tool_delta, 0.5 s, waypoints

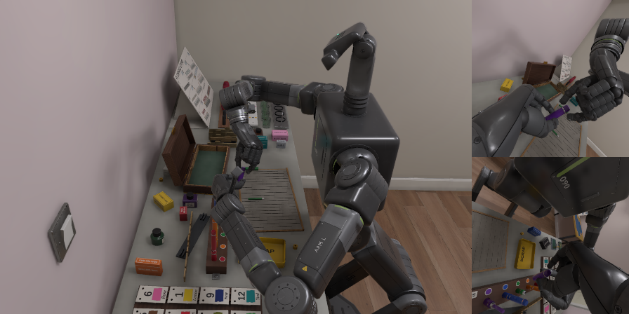R 37 730 1033, -27 90 -33, 79 2 -61, 11, tips 15 28 124, 15 65 126, 6 43 74, -10 40 66, -21 39 60. L 21 765 1014, 57 36 74, 79 0 -61, 2, tips 15 -34 124, 16 -58 125, 7 -45 62, -10 -43 56, -22 -42 51. Base. Camera 980, 1 56 83, 100 -2 0

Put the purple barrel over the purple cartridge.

R500500500500500500489t500505500i500493500m500500501r500500500l500500500 L500500500500500500498t502484494i503515494m500500500r500500500l501501500
